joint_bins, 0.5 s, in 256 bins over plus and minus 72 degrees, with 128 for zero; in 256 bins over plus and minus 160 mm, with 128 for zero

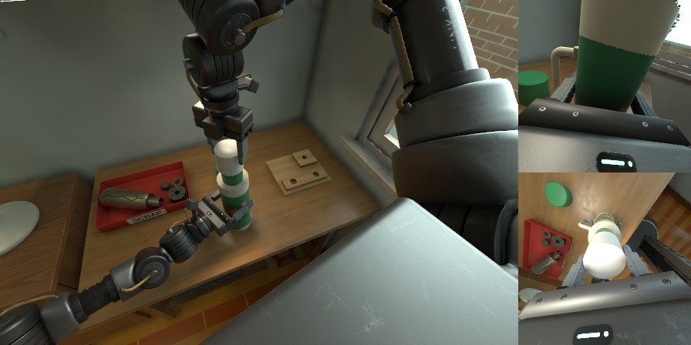R joints 128 24 -113 120 -67 27 64, 448 -168 317, 0 0 -100, -86 -50 0, 63. L joints 48 13 -96 93 15 1 -131, 451 -182 130, 23 -97 1, -97 -23 0, 82. Torso joints 745. Base. Camera 116 -41 657, 55 -35 -76, -54 -84 0

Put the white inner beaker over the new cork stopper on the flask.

125 128 127 129 129 125 129 135 128 128 128 128 128 128 128 168 128 128 128 128
